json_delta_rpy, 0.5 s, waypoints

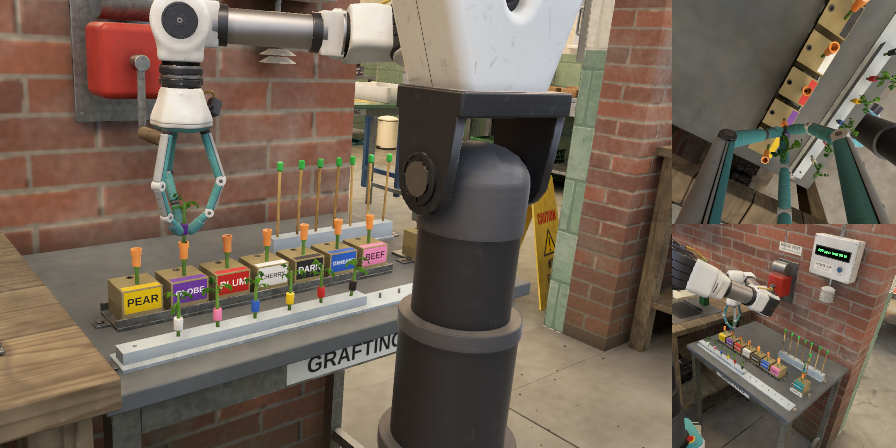R 454 139 132, 0 0 -100, -99 -12 0, 5, tips 0 -6 198, 10 5 198, -8 5 198. Camera -446 414 401, 83 -49 -27, -50 -86 5

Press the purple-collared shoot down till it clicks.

{"arm": {"position": {"x": -0.7, "y": -0.1, "z": 0.8}, "rotation": {"roll": -0.1, "pitch": 0.0, "yaw": 0.0}, "grip": 0.00, "thumb": {"thumb_x": 0.0, "thumb_y": 0.9, "thumb_z": 0.1}, "index": {"index_x": -1.0, "index_y": 0.0, "index_z": 0.1}, "middle": {"middle_x": 0.9, "middle_y": 0.0, "middle_z": 0.2}}}
